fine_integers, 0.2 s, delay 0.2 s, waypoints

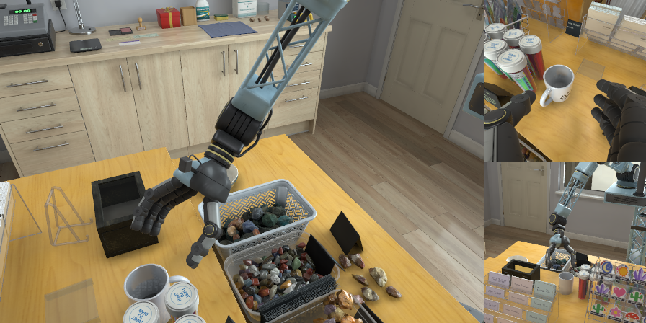R 253 840 241, -37 70 -61, 88 48 2, 110, tips 0 -68 176, 30 66 178, 0 65 178, -30 65 178. Camera -246 899 767, 75 -32 -57, -39 -92 0
25346,84031,24149,-11621,-19824,-5895,10987,0,-6772,17627,3034,6553,17807,0,6544,17816,-3034,6503,17804

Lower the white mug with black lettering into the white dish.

25227,84400,24076,-10201,-20403,-5185,10955,0,-6780,17619,3034,6583,17805,0,6576,17814,-3034,6536,17802
